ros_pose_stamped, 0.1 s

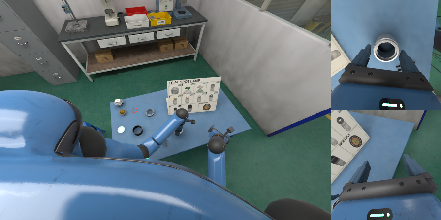R 452 -237 160, 70 -30 -64, -39 -92 0, 94. L 429 28 56, -1 0 -100, -100 -7 1, 80. Base. Camera 95 21 849, 50 16 -85, 31 -95 0
right_pose: {position: {x: 0.4520, y: -0.2367, z: 0.1596}, orientation: {x: 0.889, y: -0.180, z: 0.413, w: 0.084}}
right_gripper: {position: 0.0940}
left_pose: {position: {x: 0.4287, y: 0.0284, z: 0.0563}, orientation: {x: 0.733, y: -0.680, z: -0.004, w: 0.002}}
left_gripper: {position: 0.0796}
base: {forward: 0.0000, left: 0.0000, turn_left: 0.000}

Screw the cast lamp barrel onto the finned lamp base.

left_pose: {position: {x: 0.4288, y: 0.0282, z: 0.0561}, orientation: {x: 0.733, y: -0.681, z: -0.003, w: 0.002}}
left_gripper: {position: 0.0395}
base: {forward: 0.0000, left: 0.0002, turn_left: 0.000}
